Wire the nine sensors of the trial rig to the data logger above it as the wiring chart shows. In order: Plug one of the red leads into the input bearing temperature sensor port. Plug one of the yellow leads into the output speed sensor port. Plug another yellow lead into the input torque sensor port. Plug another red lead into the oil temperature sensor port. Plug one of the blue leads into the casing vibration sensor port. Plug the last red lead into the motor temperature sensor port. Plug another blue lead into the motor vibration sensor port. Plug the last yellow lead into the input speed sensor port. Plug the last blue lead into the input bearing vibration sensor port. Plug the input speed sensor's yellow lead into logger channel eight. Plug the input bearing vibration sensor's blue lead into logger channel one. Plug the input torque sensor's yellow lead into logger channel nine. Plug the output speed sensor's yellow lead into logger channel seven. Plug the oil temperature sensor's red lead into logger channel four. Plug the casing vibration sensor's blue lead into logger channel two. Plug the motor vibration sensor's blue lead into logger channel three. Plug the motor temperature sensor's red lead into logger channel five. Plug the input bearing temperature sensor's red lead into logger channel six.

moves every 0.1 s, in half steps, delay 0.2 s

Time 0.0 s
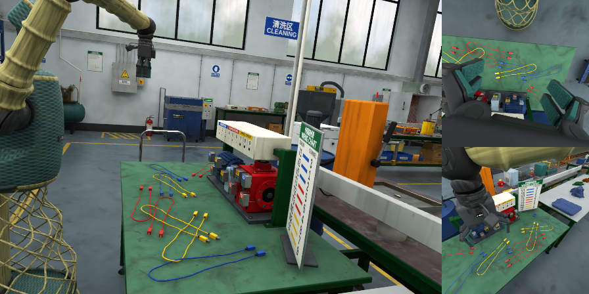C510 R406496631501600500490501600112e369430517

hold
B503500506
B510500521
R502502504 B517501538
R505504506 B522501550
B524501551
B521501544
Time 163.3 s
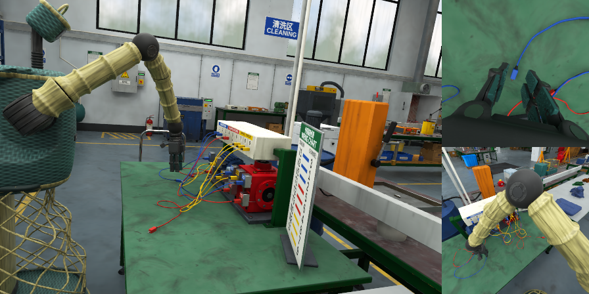C510 R449617668510599497525500597036e415468599

hold
hold
hold
R498512501
R498526501
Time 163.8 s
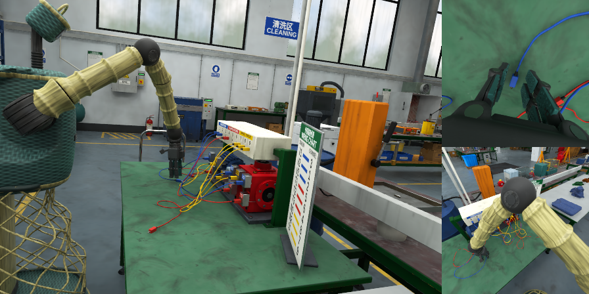C510 R449621668510599497526500597036e415470601

R499528503502498499500
R499520503
R499510498500500500500
hold
hold
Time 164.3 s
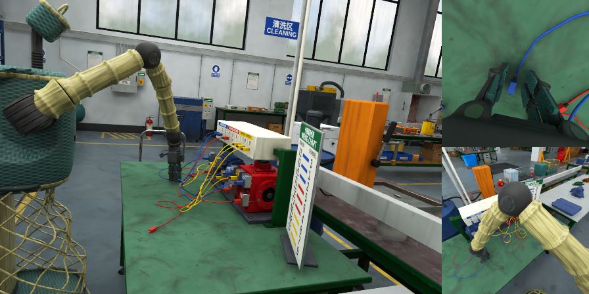C510 R448626668510599498525500597036e416473603

R500500500500500500464
hold
hold
hold
hold
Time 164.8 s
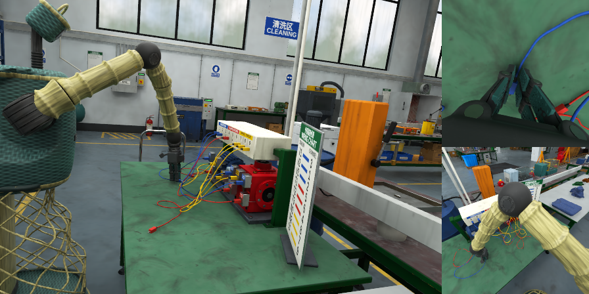C510 R448626668510599497525500597013e416473603

hold
R498486501
R500468500e501482479
R500436500500496500500
R502408499500492500500
R502384499500488500500e488440435
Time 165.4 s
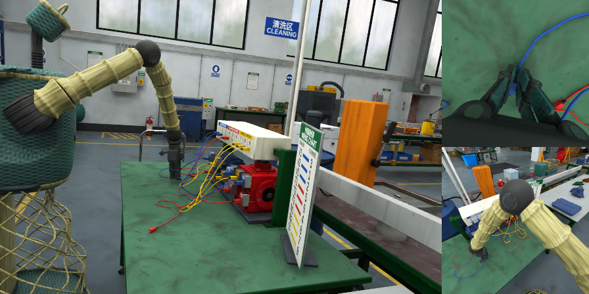C510 R448617668511599498523500597013e415469599

R506372495501484502500
R519370484499480503500
R533374473498478501500e500454409
R548384461500478500500e510468402
R561392452500476500500e515478399
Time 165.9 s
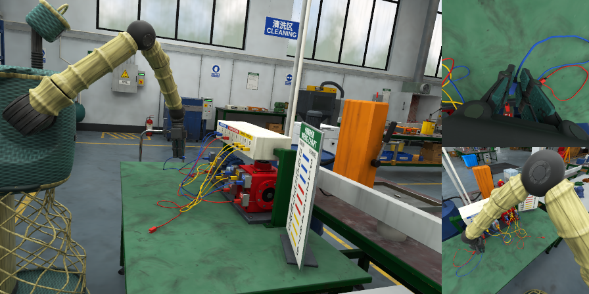C510 R453583664511599500506500600013e413453579

R570398443500476500500e516486401
R573402440498476501500e514492406
R574404442498478501500e512498414
R575406443500478500500e511502421
R581418443500480500500e514508433
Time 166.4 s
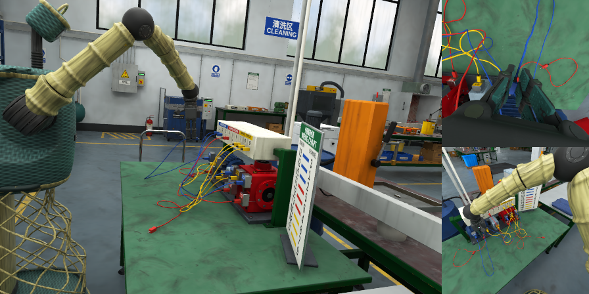C510 R470558651510599502486499599013e417449552

R587442446499482498500e520518450
R580498468499486498500e533534482
R565548493499490498500e539544508
R543560506497494499500
R519540506
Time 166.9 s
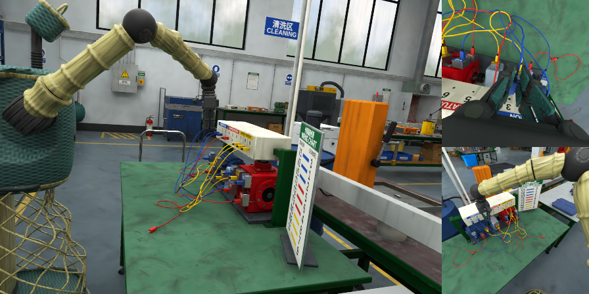C510 R493552640509600503471500596013e424456542

R504516503
R498504501502500499500
hold
R501502502
hold
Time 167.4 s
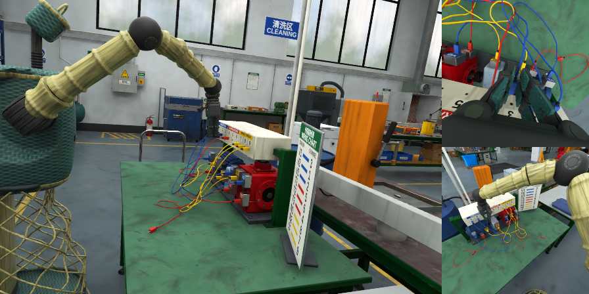C510 R494556641510599504470500595013e426459544

hold
hold
R498498501
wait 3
R501500502
R504500505
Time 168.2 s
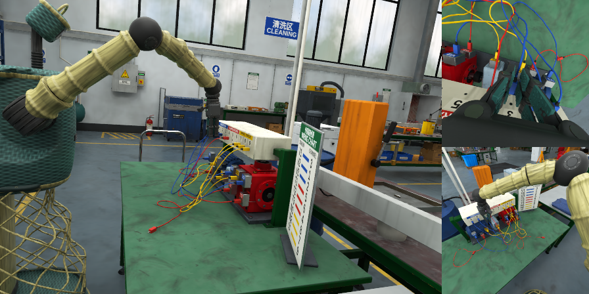C510 R494556641510599504470500595013e426459544

R505500506
R506500508
R506500508
R509498509
R509498509
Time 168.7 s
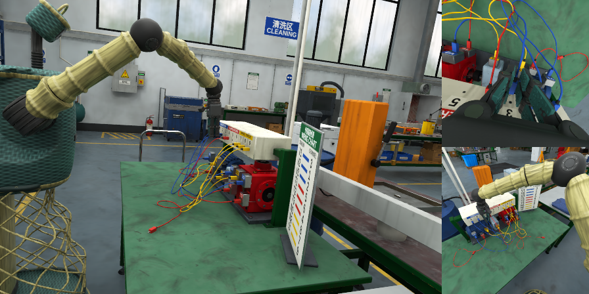C510 R496556643510599503470500595013e427460546

R508500507
R508500507
R508500507
R508500507
R510500506
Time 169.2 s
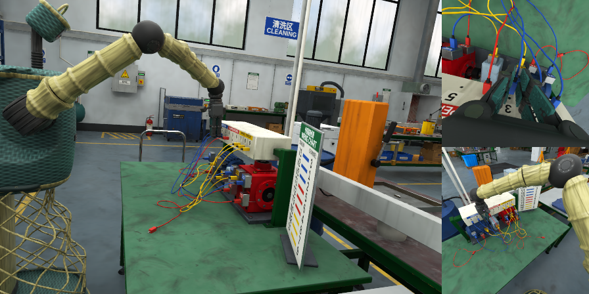C510 R498556645510599504470499595013e428462549

R511498504
R511498504
R511500504
R513500505
R515500504
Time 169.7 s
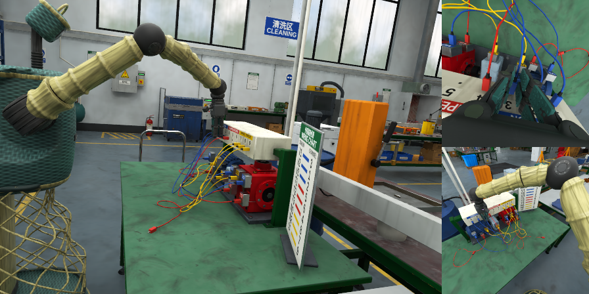C510 R500556646509600503470500595013e429463551

R516500506e505508502
Re504506500
hold
hold
R501500502
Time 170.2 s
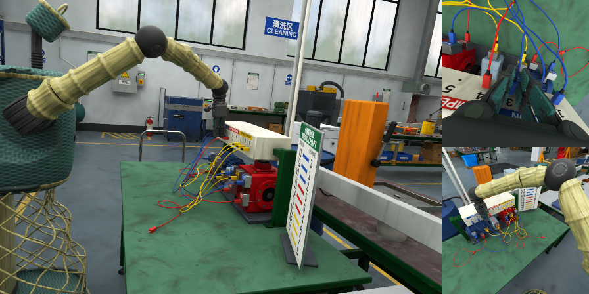C510 R502556646509600503470500595013e430465551

R497500499500500500500
R495500498
hold
hold
R498498501500500500500
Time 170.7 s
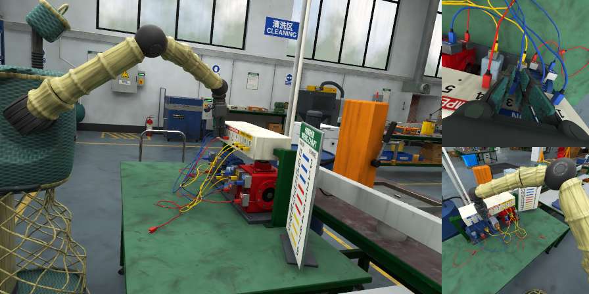C510 R502556646509600503470500595013e430464551

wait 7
R500500500500500500523
hold
hold
hold
hold
hold
R496496500
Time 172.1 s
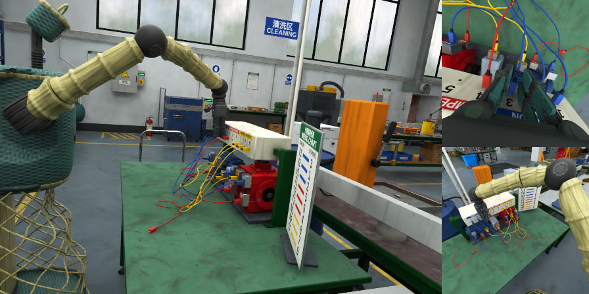C510 R502556646509600503470500595036e430464551

R488486497
R476476496
R451468500500506500500
R427474511498514501500
R415506535498520501500e468466522
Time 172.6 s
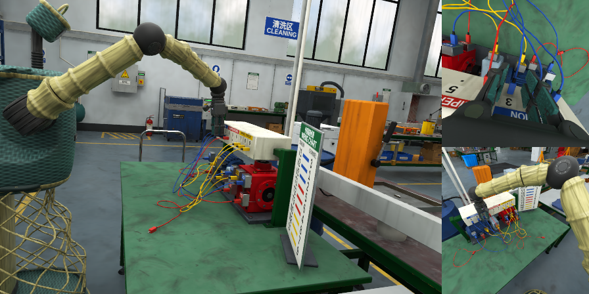C510 R498552646509600503471499596036e426459549

R414544557501526502500
R430568574501530502500
R445574583498534501500e486508598
R453576590500536500500e490520607
R462578590500538500500e489528610
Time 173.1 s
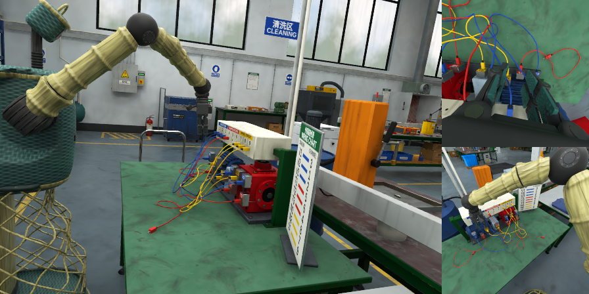C510 R477560659510600501494500600036e419455565

R467576592500538500500e486536612
R465578593500538500500e484542613
R466576594502540499500e482548609
R467576592502538499500e480554605
R468580589500536500500e491568591
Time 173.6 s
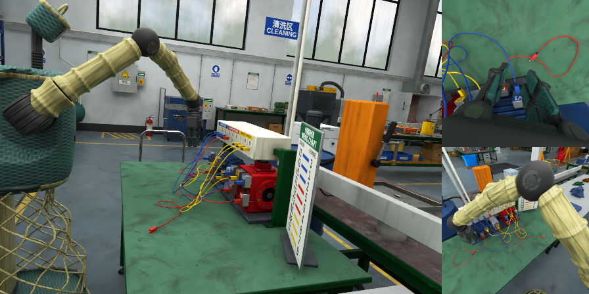C510 R467582683509600497530501596036e415465596

R473586582499534498500e520588564
R481602561501532497500e539600539
R491612536502528499500e543600524
R496606515502522499500e541592511
R498590505502516499500e530572507
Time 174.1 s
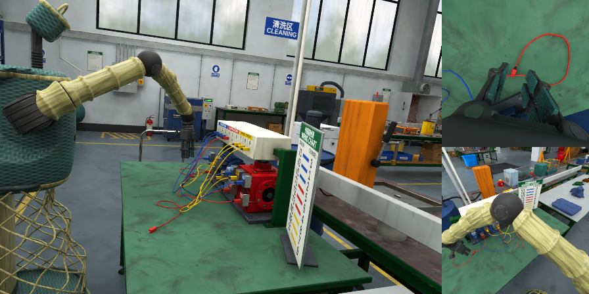C510 R460609704508599493561501579036e420489612

R500564500502510499500e514544506
R503536496
R509514491
R517504485
R522500481
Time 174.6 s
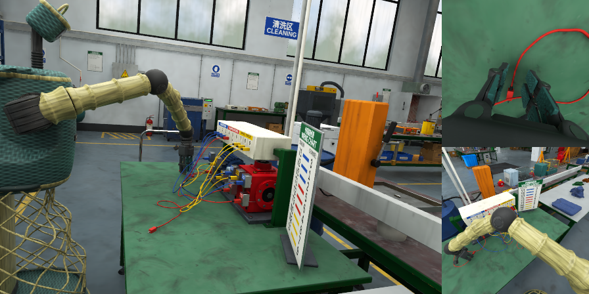C510 R460624705508599493567500574036e424501614

R521500479
R518498482
R514498487
hold
hold
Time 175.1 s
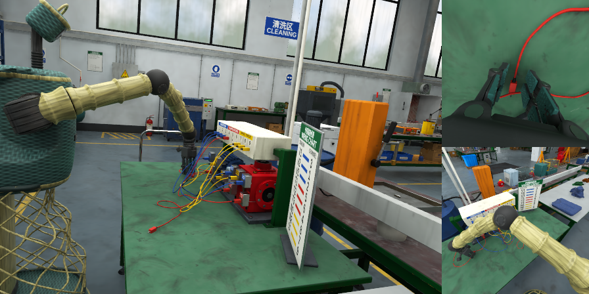C510 R465625700508599493567500574036e426500611

hold
R500504500500490500500
R498510501500482500500
R497512499500486500500
R497508499500494500500
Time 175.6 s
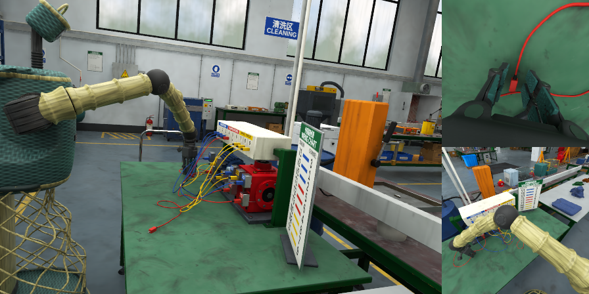C510 R465626700508599494562500579036e427501610

hold
hold
R500500500500500500464
hold
hold
